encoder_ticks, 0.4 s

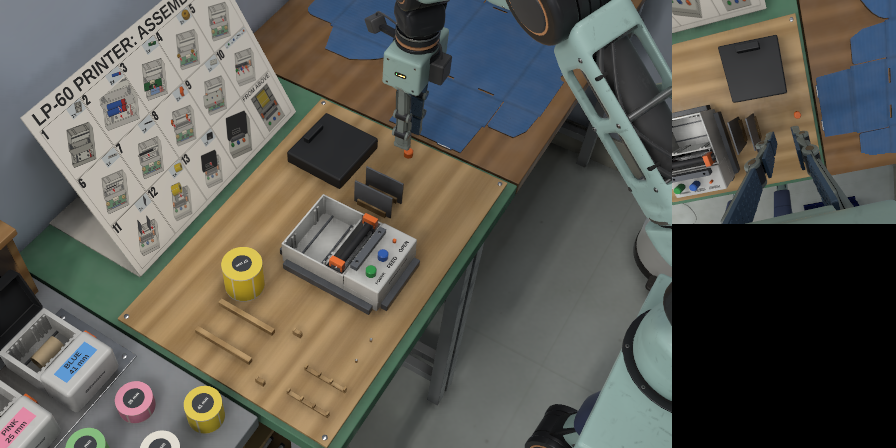R joints 12 45 -21 89 19 50 -41, 528 -241 99, 0 0 -100, 4 -100 0, 28. Torso joints 399. Base. Camera 120 628 1093, 32 -52 -79, -85 -53 0
2179,2561,1809,3056,2268,2620,1576,28,399,0,0,2048

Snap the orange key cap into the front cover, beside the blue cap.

2221,2651,1815,2989,2303,2596,1525,28,399,0,0,2048
